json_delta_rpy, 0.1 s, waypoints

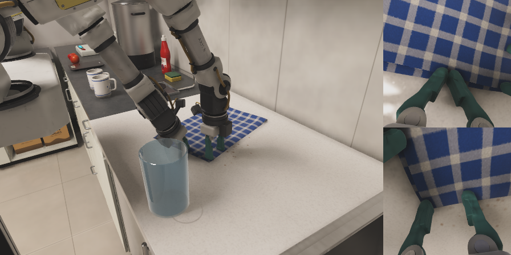R 498 -165 20, 0 0 -100, 93 38 0, 40. L 435 -92 17, 47 16 -87, 33 -94 0, 0. Camera 148 -701 430, 41 79 -47, 87 -48 -5

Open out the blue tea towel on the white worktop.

{"right": {"position": {"x": -1.3, "y": 1.3, "z": -3.0}, "rotation": {"roll": 0.0, "pitch": -0.3, "yaw": -0.2}}, "left": {"position": {"x": -1.7, "y": 1.0, "z": -2.0}, "rotation": {"roll": -0.1, "pitch": 0.4, "yaw": -0.1}}}
